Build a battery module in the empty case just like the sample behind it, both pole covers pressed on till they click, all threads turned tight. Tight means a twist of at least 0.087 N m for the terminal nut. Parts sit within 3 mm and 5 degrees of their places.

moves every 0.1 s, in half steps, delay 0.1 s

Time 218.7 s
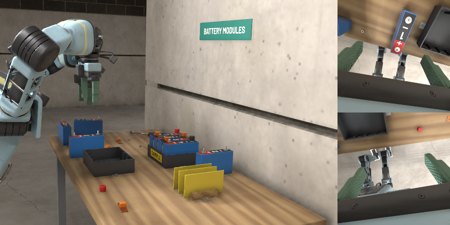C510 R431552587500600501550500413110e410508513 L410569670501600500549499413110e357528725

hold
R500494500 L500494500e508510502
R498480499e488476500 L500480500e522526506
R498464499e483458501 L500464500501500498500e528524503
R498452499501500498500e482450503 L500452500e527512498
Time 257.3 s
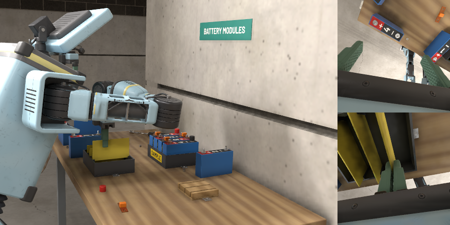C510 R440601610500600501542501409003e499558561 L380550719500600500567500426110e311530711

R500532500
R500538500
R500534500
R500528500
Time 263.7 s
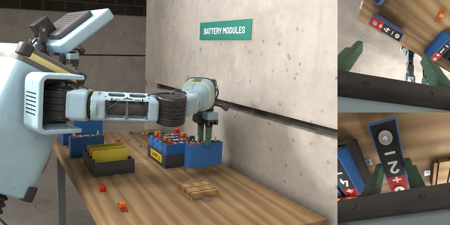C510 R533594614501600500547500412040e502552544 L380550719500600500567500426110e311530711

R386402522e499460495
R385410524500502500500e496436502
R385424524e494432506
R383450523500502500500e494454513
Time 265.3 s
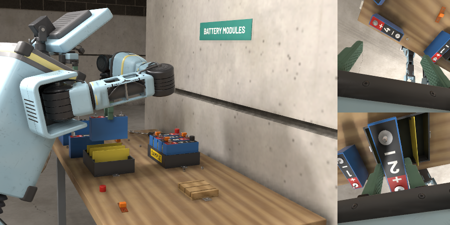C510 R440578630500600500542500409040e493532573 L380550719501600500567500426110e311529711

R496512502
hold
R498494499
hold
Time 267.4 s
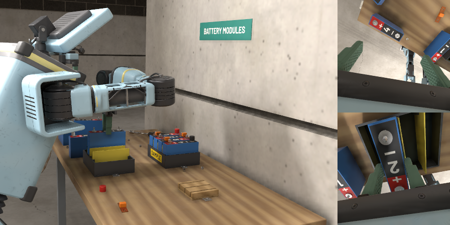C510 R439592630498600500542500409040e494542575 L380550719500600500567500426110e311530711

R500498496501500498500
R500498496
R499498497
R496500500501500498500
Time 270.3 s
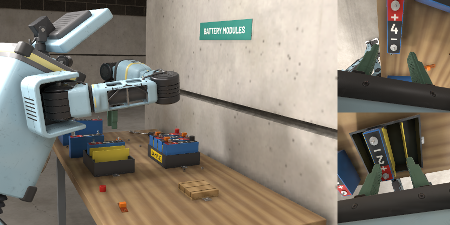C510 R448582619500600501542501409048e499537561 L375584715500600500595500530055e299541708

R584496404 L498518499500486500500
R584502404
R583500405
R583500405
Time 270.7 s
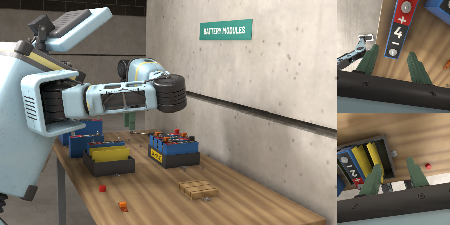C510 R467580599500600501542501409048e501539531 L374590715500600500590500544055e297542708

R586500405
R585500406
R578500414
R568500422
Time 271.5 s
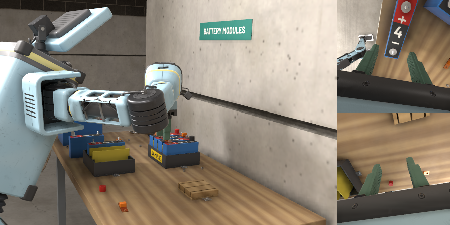C510 R498580566500600501542501409048e487545492 L374589715500600500590500544055e297542708

hold
hold
L498512511500502500500
L497526524501504498500
L495542527
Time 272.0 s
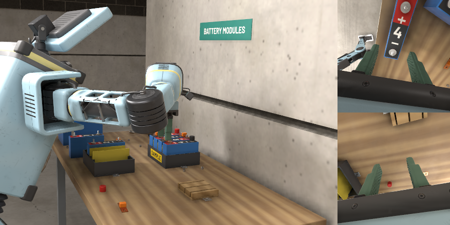C510 R498580565501600500542500409048e487545491 L374590716500600500590500543055e297542708

L494554525498502499500
L498554515
L499546506
L500534500
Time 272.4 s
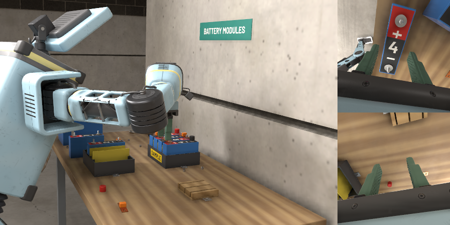C510 R498580566501600500542500409048e487545491 L373601721500600500591500542055e296545708

L500520500
L500510500
hold
R500500500499500502500
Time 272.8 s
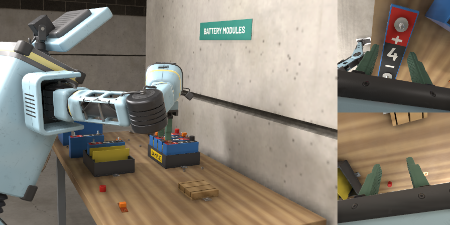C510 R498580566501600500542500409048e487545491 L373606721500600500591500542055e296546708

hold
hold
L500498500500500500460
L500498500500500500460
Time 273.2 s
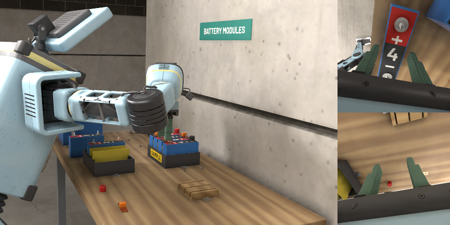C510 R498580566500600500542500409048e487545492 L373606721500600500591500542055e296546708

L500500500500500500460
L502500501500500500490
L503498499500500500490
L507482492500498500490
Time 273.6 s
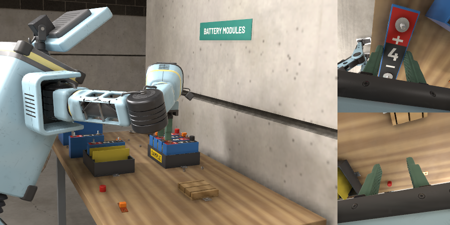C510 R498580566500600500542500409048e487545492 L373606721500600500591500542040e296546708

L515460479500492500500
L532428451503482499500
L547402426503472499500
Re502500501 L560396408501464498500e565454520
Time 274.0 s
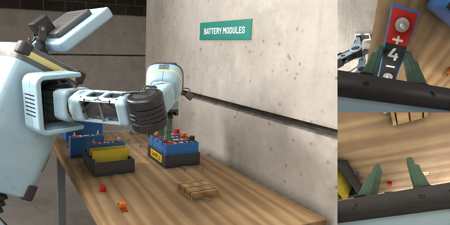C510 R498580566500600500542500409048e487545492 L378596713500600500586500551040e299544709

L564402401500462500500e579444520
L564410398502460501500e588440516
L565418397502460501500e600438509
L568444396501460498500e602442501
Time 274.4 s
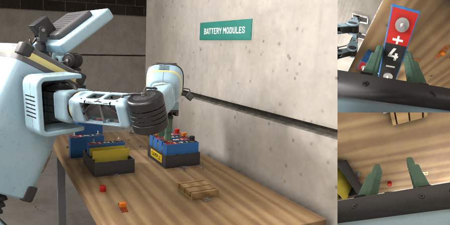C510 R498580566500600500542500409048e487546492 L392577692500600500567500574040e316534713

L568474396501460498500e605448493
L566488395500460500500e610452485
L568490396500460500500e613454475
L567492398501458498500e613456463
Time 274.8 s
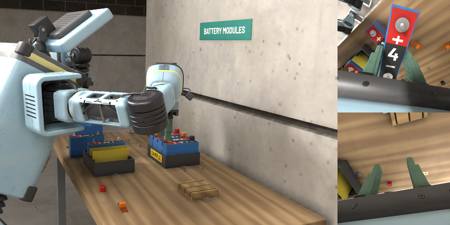C510 R498580566500600500542500409048e487546492 L407572670500600500543500590040e339523713

L568494396503458499500e611456455
L568494396500460500500e612460442
L568492396500460500500e605464435
L568492396500458500500e598468426
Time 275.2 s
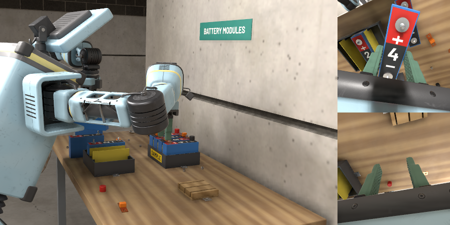C510 R498580566500600500542500409048e487546492 L422572648500600500513500599040e364514704

L566494395501460498500e593470416
L567494398501460498500e584474411
L567494398499460497500e577480407
L564502401498462499500e572494408
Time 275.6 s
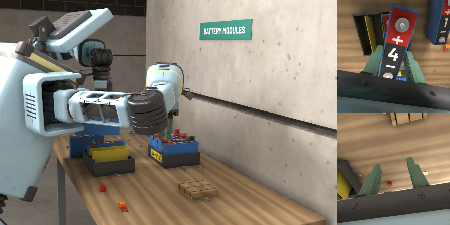C510 R498580566500600500542500409048e487546492 L436572626499600500482499598040e385508686

L558510411500464500500e560498412
L542516434500474500500
L527518460501484498500
L512510484
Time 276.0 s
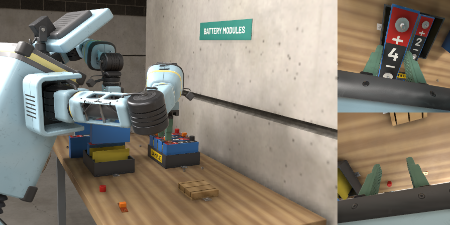C510 R498580565500600500542500409048e487546492 L447576609499600500461499592040e398508669

L505498496
L502492501
hold
hold
Le505518510
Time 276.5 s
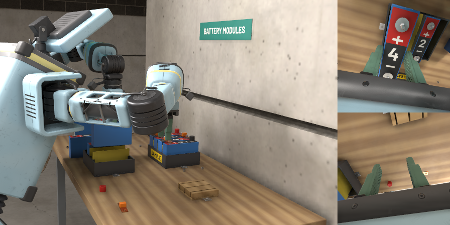C510 R498580566500600500542500409048e487546492 L448578607499600500459499591040e400509666

Le512538519
Le515546518
Le514546515
L501500498e514546511
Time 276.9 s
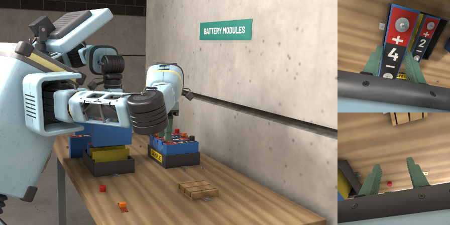C510 R498580566500600500542500409048e487546492 L448578607500600501459499591040e402515669

L504522493496500502500
L506544490494500506500e516548500
Re499496497 L506552494497500505500
L502548497
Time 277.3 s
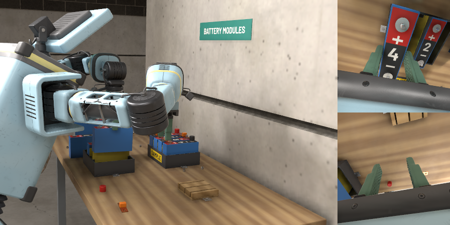C510 R498580566500600500542500409048e487546492 L449585606497600498459501591040e406526670

L498528499
L497514501
L499500502
L498498503
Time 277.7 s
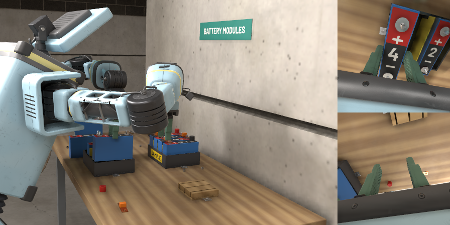C510 R498580566500600500542500409048e487545492 L449592606497600498459501591040e407530670

L499498506
L500498507
L504496505
L504494505501500498500
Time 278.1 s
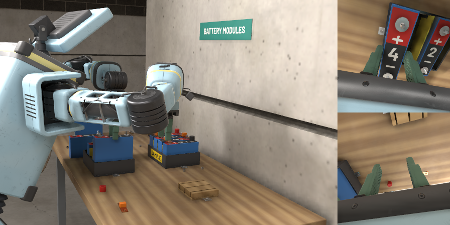C510 R498580566500600500542500409048e487545492 L450593607497600497459501591040e407531671

L501496503502498497500
L502496501503498495500
L501498498505500496500
hold
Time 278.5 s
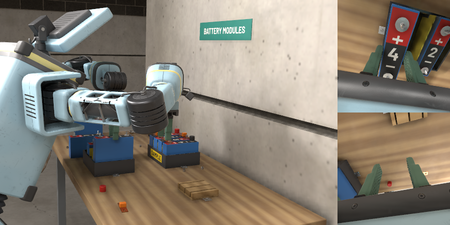C510 R498580566500600500542500409048e487545492 L450593607498600498458501591040e407531672

L502496497
L502496497502500497500
L499498497
L497500501
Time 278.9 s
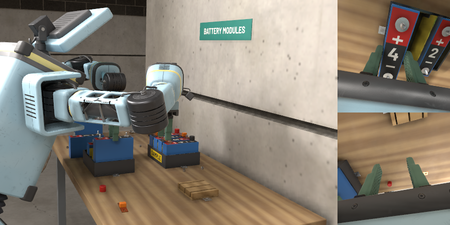C510 R498580566500600500542500409048e487545492 L450594606499600500458500591040e407531670

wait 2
L500492500
hold
L500494500
L500504500
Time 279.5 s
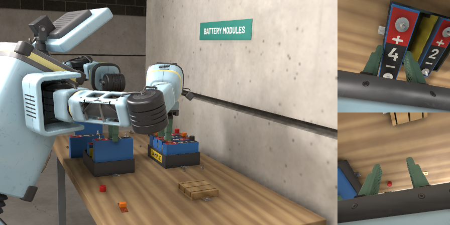C510 R498580566500600500542500409048e487545492 L449595607500600500458500591040e407531671

L500514500
L500524500
L500528500
L500526500
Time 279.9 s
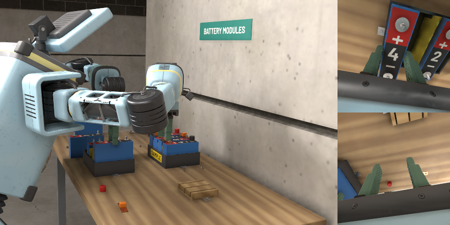C510 R498580566500600500542500409048e487545492 L449599607500600500459500591040e407533671

L500518500
L500508500
L500502500
hold
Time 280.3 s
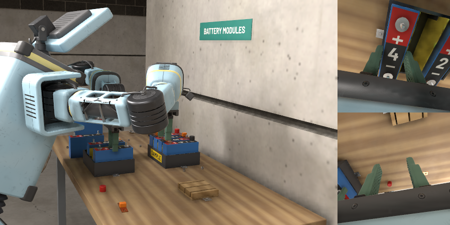C510 R498580566500600500542500409048e487545492 L449604607500600500459500591040e408536671

hold
L500502500500500500510
L500502500500500500508
hold
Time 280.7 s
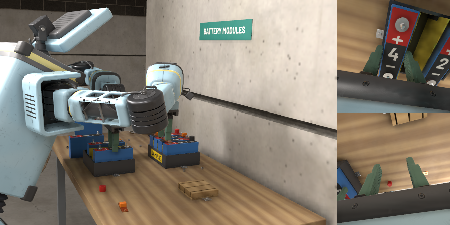C510 R498580566500600500542500409048e487545492 L449604607500600500459500591047e408536671

L500502500
L500498500
L500484500
L498464503
L493444512
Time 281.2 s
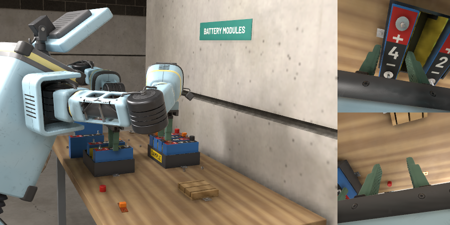C510 R498580566500600500542500409048e487545492 L450602607500600500459500591048e408535671

L485434528500500500507
L471452555
L460474581
L453492598
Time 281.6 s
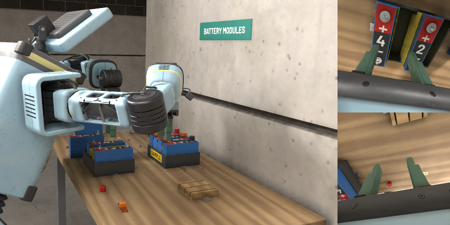C510 R498580565500600500542500409048e487545492 L445591615500600500459500591055e403529677

L448498606
L446500608
L448500606
L448500606502498501500
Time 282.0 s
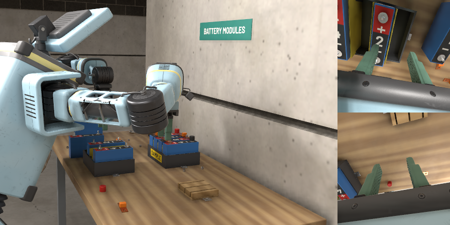C510 R498580566500600500542500409048e487545492 L433590638500600499458501591055e386529696

L449500604
L453500598
L458500585e416502535
L471500560
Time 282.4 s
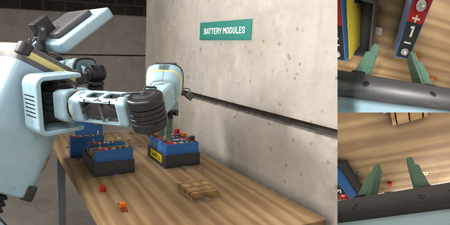C510 R498580566500600500542500409048e487545492 L422590660500600500458500591055e365532709

L483500532
L493500515
hold
L500500500
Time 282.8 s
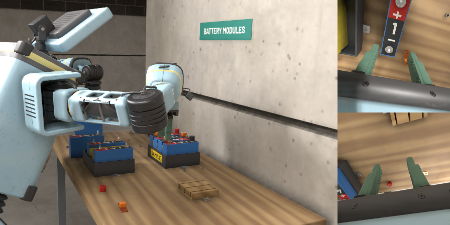C510 R498580565500600500542500409048e487545492 L419590667500600500458500591055e356532712

hold
L497504498
L484520488
L472538481
L472556481
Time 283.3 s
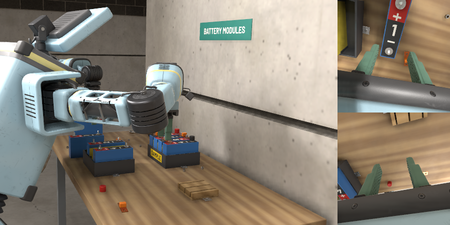C510 R498580566500600500542500409048e487545492 L417592666500600500458500591055e356533713

L480562486499502497500
L489550491
L497530498500500500500
L500512500
